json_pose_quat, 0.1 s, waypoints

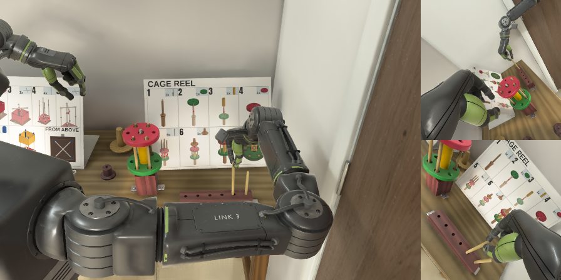R 529 -273 168, -1 0 -100, 70 72 0, 0, tips 15 38 124, 16 57 126, 7 44 69, -10 40 61, -21 40 55. L 424 137 348, 13 -26 -96, -43 85 -29, 8, tips 15 -31 124, 16 -64 125, 6 -43 74, -10 -40 66, -22 -39 59. Base. Camera -232 -503 836, 74 30 -60, 38 -93 1
{"right": {"position": [0.529, -0.273, 0.168], "rotation": [0.004, -0.376, -0.927, 0.001], "gripper": 0.000, "thumb": [0.015, 0.038, 0.124], "index": [0.016, 0.057, 0.126], "middle": [0.007, 0.044, 0.069], "ring": [-0.010, 0.040, 0.061], "little": [-0.021, 0.040, 0.055]}, "left": {"position": [0.424, 0.137, 0.348], "rotation": [0.035, -0.231, 0.962, -0.143], "gripper": 0.008, "thumb": [0.015, -0.031, 0.124], "index": [0.016, -0.064, 0.125], "middle": [0.006, -0.043, 0.074], "ring": [-0.010, -0.040, 0.066], "little": [-0.022, -0.039, 0.059]}, "base": [0.000, 0.000, 0.000]}

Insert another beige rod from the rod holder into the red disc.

{"right": {"position": [0.511, -0.233, 0.217], "rotation": [0.002, -0.377, -0.926, -0.003], "thumb": [0.016, 0.043, 0.123], "index": [0.017, 0.050, 0.124], "middle": [0.007, 0.044, 0.068], "ring": [-0.010, 0.041, 0.060], "little": [-0.021, 0.040, 0.054]}, "left": {"position": [0.424, 0.138, 0.347], "gripper": 0.009, "index": [0.015, -0.064, 0.125]}, "base": [0.000, 0.000, -0.001]}
